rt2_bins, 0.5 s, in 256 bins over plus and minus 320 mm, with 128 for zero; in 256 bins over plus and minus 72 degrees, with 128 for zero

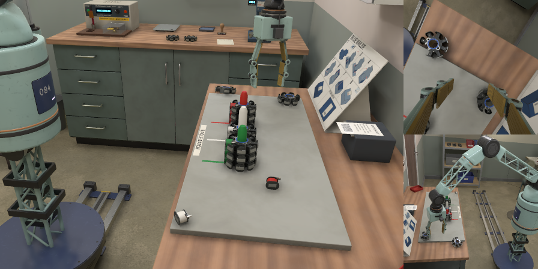R 904 261 935, 1 -7 -100, 93 37 -2, 99. Base. Camera 806 -1071 1384, -10 88 -46, 99 12 1

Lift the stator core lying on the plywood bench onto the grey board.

0 79 144 124 116 126 112 111 128 128 128
